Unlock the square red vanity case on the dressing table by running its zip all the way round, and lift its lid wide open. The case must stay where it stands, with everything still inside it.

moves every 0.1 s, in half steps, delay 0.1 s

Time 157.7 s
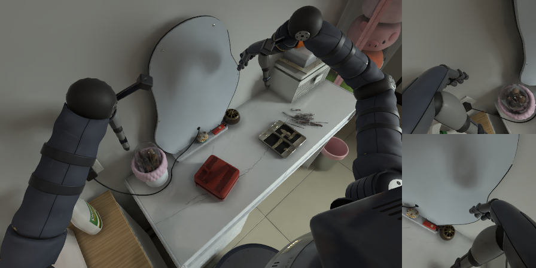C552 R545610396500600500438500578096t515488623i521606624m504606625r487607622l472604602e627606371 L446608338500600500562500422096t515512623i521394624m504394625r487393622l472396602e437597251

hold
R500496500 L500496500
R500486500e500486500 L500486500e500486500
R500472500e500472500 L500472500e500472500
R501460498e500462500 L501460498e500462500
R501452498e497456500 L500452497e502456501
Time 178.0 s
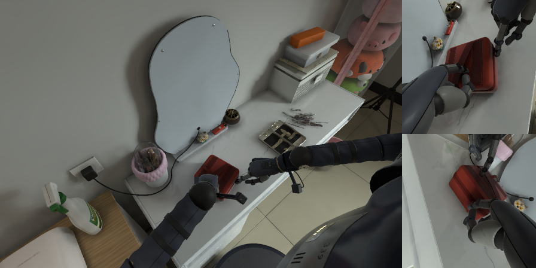C552 R551698344487599502401487509000t533578594i530610622m505540564r490538559l478537554e655624339 L509683323500599489489489401000t533422595i529385619m506460564r490462559l478463555e453635243

R507502549498470499500i497502499 Li499514506
R500502552498470499500 Li499514505
R492502553497468498500 Li499516505
R485502548491470496500
R478500541486474492500 L496540492i498517505
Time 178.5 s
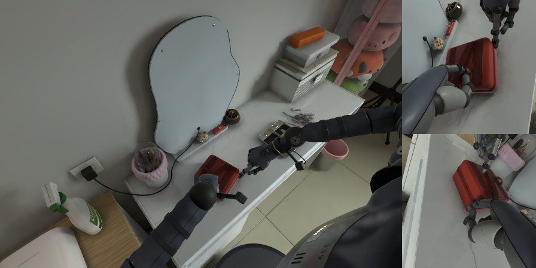C552 R553698354489599498402489482000t533578594i530609622m505540564r490538559l478537554e648614353 L509683323500599489489489401000t533422595i529386620m506460564r490462559l478463555e453635243

R476500534486484492500i496504498
R475500524486494492500 Li498517505
R477502518 Li498517505
R476500517497502498500 Li498518505
R474500516497506498500i499507497 Li498518506
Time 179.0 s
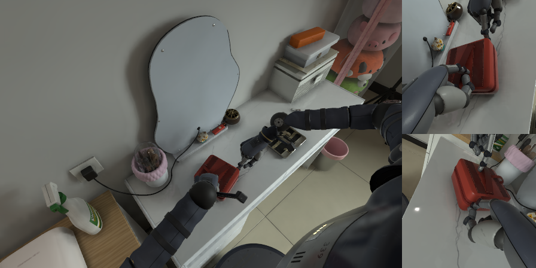C552 R549698362496599486406491467000t533578594i527606622m505540564r490538559l478537554e639619356 L509683324500599489489489401000t533422595i529388620m506460564r490462559l478463555e453635243

R472502515497510498500i500507498 Li498519506
R473504513497518498500
R473502510494526498500i501507498
R473502503492532497500
R476502500491536499500
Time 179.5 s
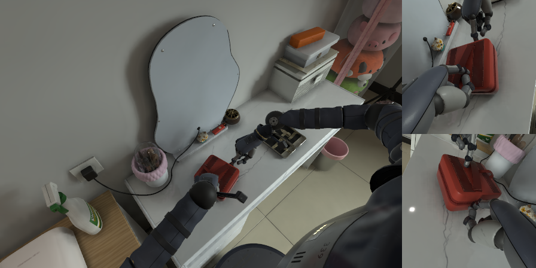C552 R544697366496599483402493480000t533578594i527609622m505540564r490538559l478537554e636621357 L509683324500599489489489401000t533422595i529388621m506460564r490462559l478463555e453635243

R478504496493538500500i501507497
R479504495494538501500i502507497 Li498519505
R477504494493538503500i502507497
R476504495493538503500i503507497 Li498520505
R475504494495536504500
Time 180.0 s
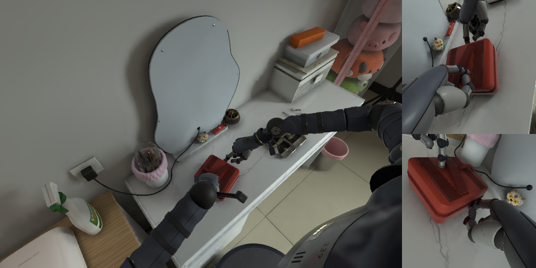C552 R539698365491598480401493511000t533578594i527609622m505540564r490538559l478537554e637620357 L509683324500599489489489401000t533422595i529388621m506460564r490462559l478463555e454635243

R475504494495532504500 Li498521505
R477502494496528502500
R481502496496522502500i502504498 Li498521505
R486502500499512502500 Li498521505
Ri502506497
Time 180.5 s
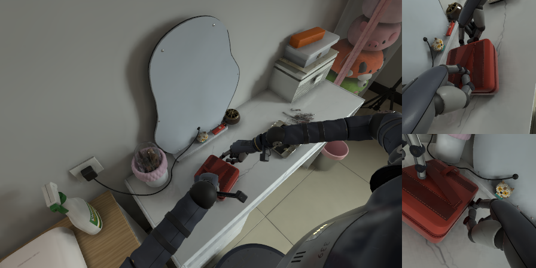C552 R534698363482596480410492542000t533578594i529609622m505540564r490538559l478537554e638626352 L509683324500599489489489401000t533422595i529389621m506460564r490462559l478463555e454635243

Li498522505
hold
R494502501 Li498522505
R503500502
R514496505i500508497 L493540485i498523505
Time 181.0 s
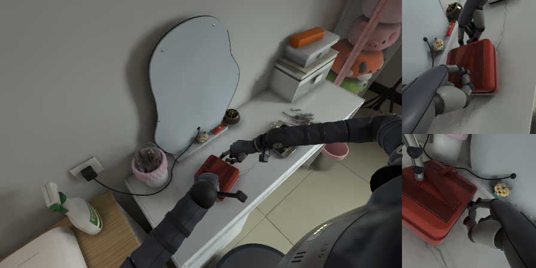C552 R534698363481596481410491543000t533578594i530608622m505540564r490538559l478537554e639627351 L509683324500599489489489401000t533422595i529389621m506460564r490462559l478463555e454635243

R516494504i500507497 L495526489
R519494501 L497506493
R521494495i499497502 L499482494479498505500
R523492492i499494503 L502464494486496502500i497519504
R525490486 L504466484502488497500i499500501
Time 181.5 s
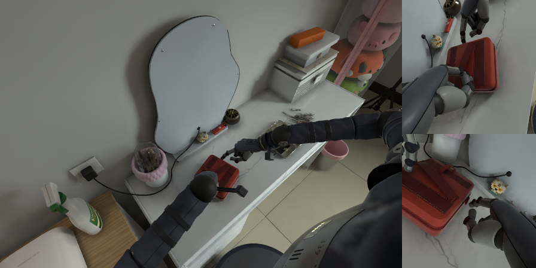C552 R539696364481596481410492543000t533578594i530615619m505540564r490538559l478537554e643623351 L508680323499598482491482402000t533422595i527410626m506460564r490462559l478463555e453634246

R527492483 L503488465513480492500i501483497e491506451
R526494481 L502508452517476490500i501484496
R525494479i500499500 L502516450521474488500i502486496
R522494479 L503518451522474486500
R523496482 L504520454521474488500
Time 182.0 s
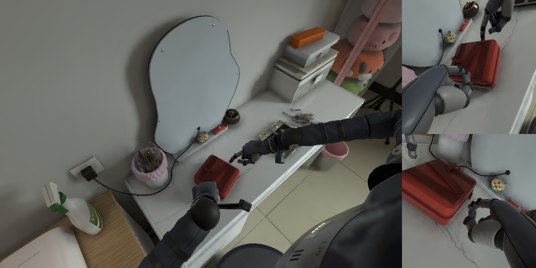C552 R547694359482596481410491543000t533578594i529610621m505540564r490538559l478537554e649618349 L509679314510599498509497400000t533422595i529393622m506460564r490462559l478463555e453637233

R520496482 L505536462519478491500
R519496484 L504554474515484493500
R514498488 L503556485508492496500i500499500
R510500493 L501548496
R505500496 L500530500e503504500
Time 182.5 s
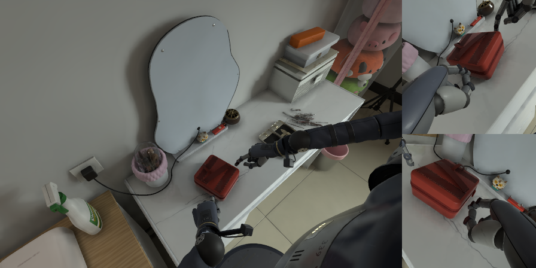C552 R551692355481596481410491543000t533578594i529610621m505540564r490538559l478537554e654614347 L511690307516598513524509403000t533422595i529390622m506460564r490462559l478463555e458642214

R501500498
hold
hold
R495502494 L507500510500498500500
R488502489 L514502518
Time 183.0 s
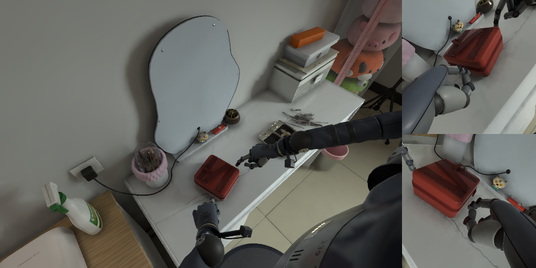C552 R552692354482596481410492543000t533578594i529610621m505540564r490538559l478537554e654614347 L511692307516598513524509403000t533422595i529390622m506460564r490462559l478463555e458643213

R488502489499498502500 L514502518
R491502489 L510500514
R494500491500500500500 L506500509
R496500492 L505500506
Li502498499
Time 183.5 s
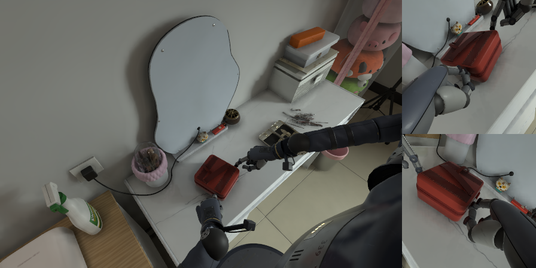C552 R549693352481596480410491543000t533578594i527609621m505540564r490538559l478537554e654617346 L513692311516598513525509404000t533422595i527393623m506460564r490462559l478463555e461645217

R496500495 L503500502i503498499
R496492495i504501500 L500492503
R495482497i504501500 L500482503i504497498
R494470498i505502500e500478514 L498470503i504496498
R490462500i505502499e498476516 L495462507i504494497
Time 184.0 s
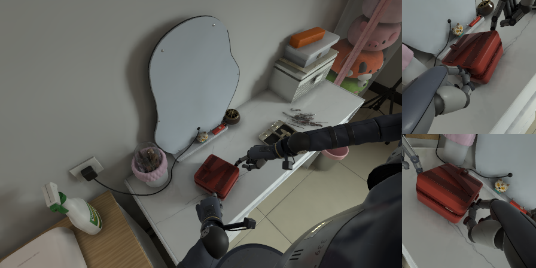C552 R549690352481596480410491544000t533578594i526608622m505540564r490538559l478537554e654616346 L513690311515598513526509404000t533422595i527395623m506460564r490462559l478463555e461645218

R485454504i506502499e498482513 L490454510i505493497
R479448509 L485448514i505491497
R473448513i506503498 L479448519i505491497
R468452517i506503498 L473450525i504491496
R463456518i507503498 L469456527i504491496
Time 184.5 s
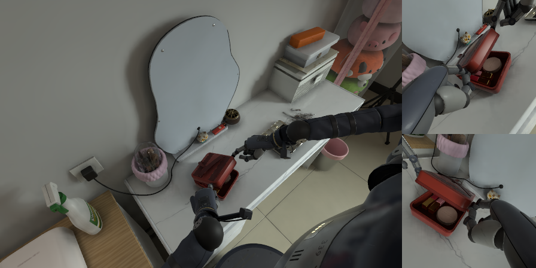C552 R544678356481596481411492544000t533578594i527609622m505540564r490538559l478537554e653612350 L509678314515598513526509404000t533422595i528394622m506460564r490462559l478463555e456642221

R459460520i507503499 L465460529e473472525
R455466522 L462466532i504490496e472470522
R454472523 L458472534
R453480525i507502499 L457480536i505490496
R453486525i507501499 L459486537
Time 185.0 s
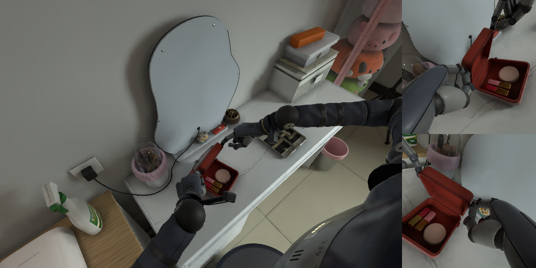C552 R534669363481596481411492544000t533578594i528611621m505540564r490538559l478537554e645614355 L498668322515598513526509404000t533422595i528393622m506460564r490462559l478463555e450635226

R455492522 L464492533i505490496
R460498518i508500499 L469496529
R466500513 L473500525
R471502509 L478502521
R475504507 L483502517i506491496
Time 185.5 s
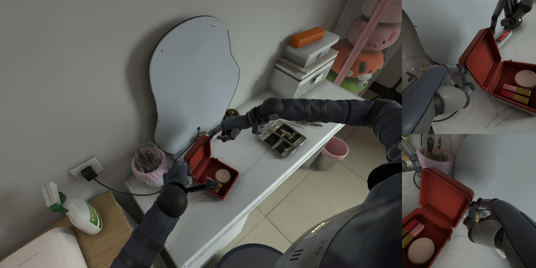C552 R524668370481596480411492545000t533578594i528610621m505540564r490538559l478537554e635620358 L488668329515598513526508404000t533422595i528391621m506460564r490462559l478463555e447631228

R478502504 L487502515
R484500498i508500500 L495500511
Li506491496
L504498505i506491496
hold
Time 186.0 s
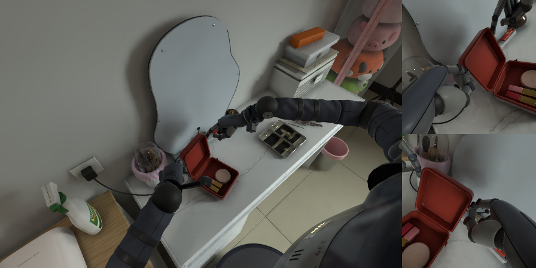C552 R521668372481596481411492545000t533578594i528609622m505540564r490538559l478537554e631621359 L485668331515598513526508404000t533422595i528391621m506460564r490462559l478463555e446630229

R496500492i509502498 L503498502
R503498500 L499498494i507490496
R512496504 L497494483
R526492504 L502490470i505491495
R542488500i505501499 L510486458
R560482496i497500500 L522482445i498501501e491488464
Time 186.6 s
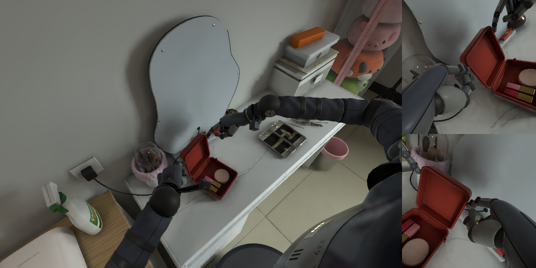C552 R524668373481596480410491544000t533578594i536611620m505540564r490538559l478537554e634619359 L485667327516598513525509404000t533422595i534382618m506460564r490462559l478463555e445629226

R571478490i494499501 L531478436i496504502e492486463
R571478487i493499501 L533478437i496504502
R563480488i495499501 L531480443i497503501
R550484492 L523486455
R535490496i499500500 L516490467i499502500
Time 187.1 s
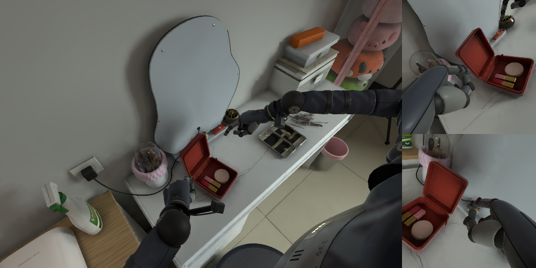C552 R541662371481596481410491543000t533578594i530610621m505540564r490538559l478537554e650606355 L492662312516598513525509404000t533422595i530387621m506460564r490462559l478463555e444627215

R517494497 L509494484i499503501
hold
hold
hold
hold
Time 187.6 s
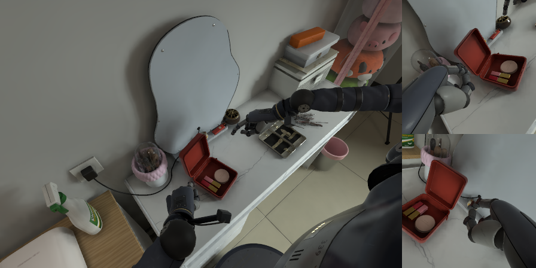C552 R546661371481596480410491543000t533578594i529610621m505540564r490538559l478537554e654601354 L495660307516598513525509404000t533422595i528390622m506460564r490462559l478463555e444626213

Lt500507507i499500500m500501504r500500501
R502500501 Lt497527522i497502501m500501522r500505511l501502503
Lt491561532i494503503m499474553r499491546l501502526
R500500500 Lt486571523i494506503m498441555r497453561l498479550
Lt486560507i496504502m499443535r498435548l491441545
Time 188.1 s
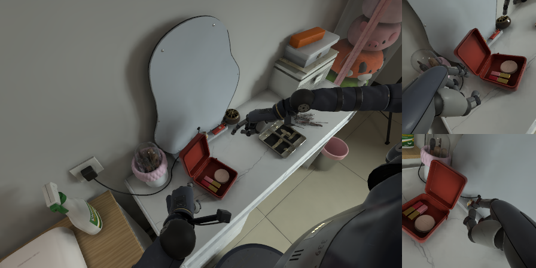C552 R546661371481596480410491543000t533578594i529610621m505540564r490538559l478537554e654600354 L495661307516598513525509404007t530448618i525392623m505460591r490468576l479467563e444626213

Lt490537496i498501501m500464509r499441516l492436521
Lm500482500l498458498
Lm500489499r500487497l501482494
Ll501492496
hold
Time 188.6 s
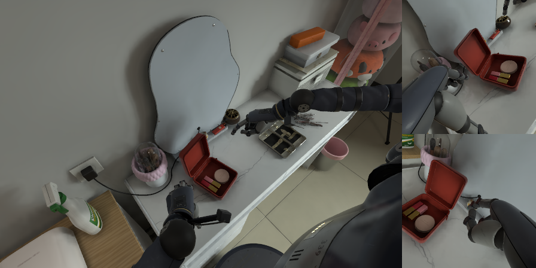C552 R546661371481596480410491543000t533578594i529610621m505540564r490538559l478537554e654601354 L495660307516598513525509404096t515512623i521396625m504395626r488394622l472399604e444626213

hold
Rt500497505i499500501m500499502
Rt498480520i497499502m500496515r500498506l501500502 Ll500499500
Rt493453530i494497502m499516546r500500531l502496518
Rt488430525i494496502m499544556r497535560l499511545
Rt486434510i495497501m499565541r497561555l493547550
